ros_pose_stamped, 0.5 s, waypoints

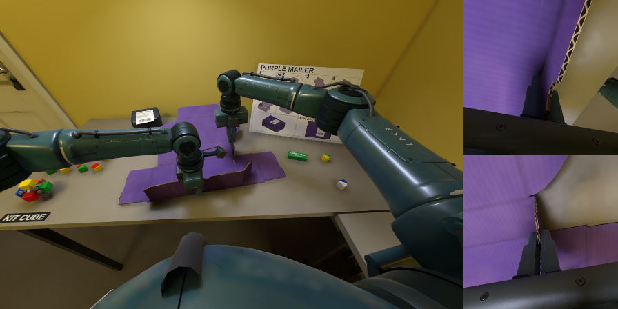R 578 -122 72, -2 -2 -100, 2 -100 2, 4. L 407 24 17, 0 0 -100, -100 0 0, 3. Base. Head -13 43. Camera 109 -18 442, 71 -16 -69, -22 -98 0
right_pose: {position: {x: 0.5779, y: -0.1220, z: 0.0723}, orientation: {x: 1.000, y: 0.011, z: -0.009, w: 0.010}}
right_gripper: {position: 0.0039}
left_pose: {position: {x: 0.4071, y: 0.0239, z: 0.0167}, orientation: {x: 0.707, y: -0.707, z: 0.000, w: 0.001}}
left_gripper: {position: 0.0028}
base: {forward: 0.0000, left: 0.0000, turn_left: 0.000}
head: {pan: -0.220, tilt: 0.759}

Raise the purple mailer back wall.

right_pose: {position: {x: 0.5279, y: -0.1223, z: 0.0573}, orientation: {x: 0.992, y: 0.018, z: 0.128, w: 0.009}}
right_gripper: {position: 0.0043}
left_pose: {position: {x: 0.4095, y: 0.0247, z: 0.0117}, orientation: {x: 0.714, y: -0.700, z: 0.000, w: -0.001}}
left_gripper: {position: 0.0002}
base: {forward: -0.0001, left: 0.0000, turn_left: 0.000}
